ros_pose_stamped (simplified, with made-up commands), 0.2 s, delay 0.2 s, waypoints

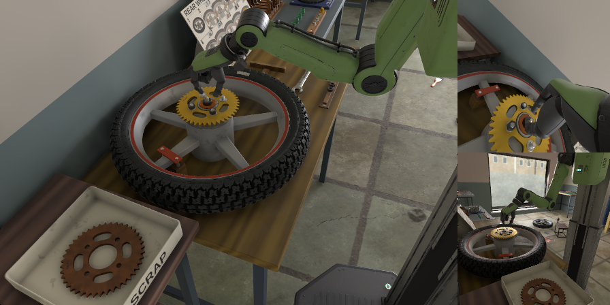R 537 -236 216, 8 -11 -99, 99 -9 9, 13, tips 15 27 124, 15 67 125, 7 44 74, -10 41 66. Base. Camera 287 535 777, 19 -69 -70, -98 -21 -6
pose: {position: {x: 0.5369, y: -0.2364, z: 0.2161}, orientation: {x: 0.739, y: 0.670, z: -0.008, w: 0.068}}
gripper: {position: 0.0129}
thumb: {thumb_x: 0.0150, thumb_y: 0.0274, thumb_z: 0.1244}
index: {index_x: 0.0154, index_y: 0.0666, index_z: 0.1252}
middle: {middle_x: 0.0066, middle_y: 0.0440, middle_z: 0.0744}
ring: {ring_x: -0.0099, ring_y: 0.0406, ring_z: 0.0659}
base: {forward: 0.0000, left: 0.0000, turn_left: 0.000}

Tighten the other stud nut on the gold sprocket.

pose: {position: {x: 0.5249, y: -0.2330, z: 0.2028}, orientation: {x: 0.668, y: 0.734, z: -0.070, w: 0.098}}
thumb: {thumb_x: 0.0143, thumb_y: 0.0275, thumb_z: 0.1242}
index: {index_x: 0.0153, index_y: 0.0671, index_z: 0.1251}
middle: {middle_x: 0.0066, middle_y: 0.0437, middle_z: 0.0739}
ring: {ring_x: -0.0099, ring_y: 0.0406, ring_z: 0.0660}
base: {forward: 0.0000, left: 0.0000, turn_left: 0.001}
